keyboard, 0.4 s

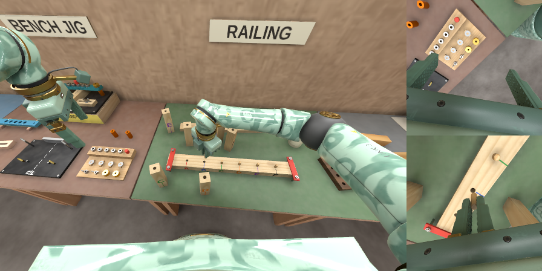R 10 490 298, 0 100 -1, 65 -1 -76, 10. L -360 311 272, 0 100 -1, 42 -1 -91, 110. Base. Head -1 52. Camera 1416, 0 78 62, 100 0 0

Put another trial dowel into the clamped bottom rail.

R> a5 f3 x10
